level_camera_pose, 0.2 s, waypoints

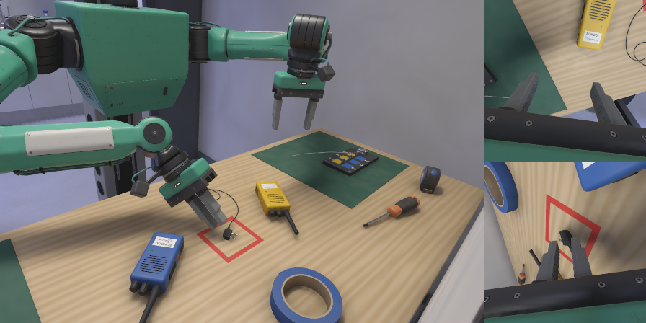R -18 389 482, 66 71 -26, -66 70 26, 17. L 145 244 692, 0 100 0, -98 0 -20, 72. Camera 1273, 4 46 89, 100 -9 0
R495597371566571474434570526017 L536561423500600500402500480072

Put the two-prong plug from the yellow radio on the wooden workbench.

R490589373566571474434570526017
